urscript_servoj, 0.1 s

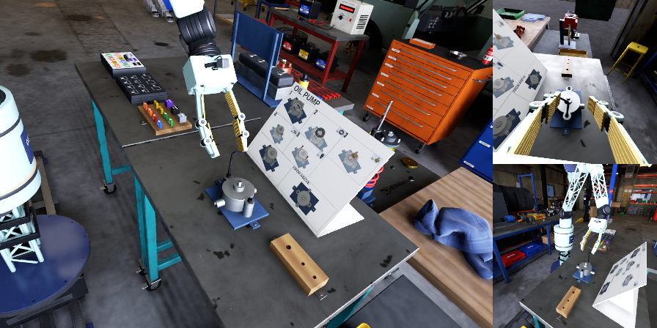R joints 28 35 119 95 -40 -38, 591 -543 172, -5 -70 -71, -100 8 -1, 76. Torso joints 157. Base. Camera 196 -1081 631, 53 60 -61, 81 -56 16
servoj([0.4877, 0.6037, 2.0804, 1.6617, -0.7022, -0.6674])
rq_move(144)
set_torso([0.157])
set_base([0.000, 0.000, 0.0000])

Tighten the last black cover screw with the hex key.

servoj([0.4722, 0.6084, 2.0832, 1.6780, -0.7239, -0.6551])
rq_move(151)
set_base([0.000, 0.000, -0.0001])
